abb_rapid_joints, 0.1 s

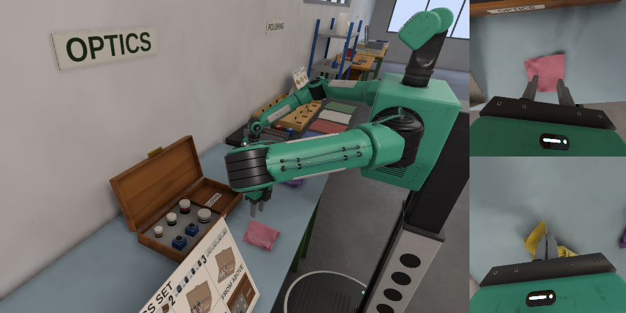R joints 80 31 -118 68 -86 56 -54, 677 -266 49, 1 0 -100, -100 -3 -1, 2. L joints 84 45 -120 118 -112 62 -115, 441 206 110, -1 0 -100, -26 -97 1, 39. Torso joints 775. Base. Camera 155 1039 829, 38 -79 -48, -88 -46 6
T_ROB_R: MoveAbsJ [79.8,31.1,-117.5,68.0,-86.3,55.5,-53.7], vmax, fine, tool0;
T_ROB_R: g_MoveTo 2.0;
T_ROB_L: MoveAbsJ [84.3,45.5,-120.1,118.5,-111.5,62.5,-115.5], vmax, fine, tool0;
T_ROB_L: g_MoveTo 39.0;
Set_torso [775.5];
Set_base [0.0,0.0,0.0];

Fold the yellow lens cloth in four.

T_ROB_R: MoveAbsJ [82.1,31.9,-117.2,70.7,-86.2,57.5,-52.4], vmax, fine, tool0;
T_ROB_R: g_MoveTo 0.7;
Set_base [0.0,0.1,0.0];
